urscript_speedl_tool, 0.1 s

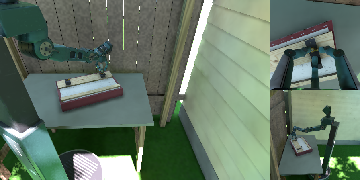R -254 690 1216, 1 100 2, 93 0 -36, 27, tips 0 -22 152, 18 11 152, -19 11 152. Base. Camera 819, 3 59 81, 100 -5 0

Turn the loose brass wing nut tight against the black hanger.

speedl(in_tool([0.003, -0.017, -0.013, -0.13, 0.41, -1.87]), a=5)
rq_move(209)
set_thumb([0.000, 0.000, 0.000])
set_index([0.000, 0.000, 0.000])
set_middle([0.000, 0.000, 0.000])
set_base([0.000, 0.000, 0.00])
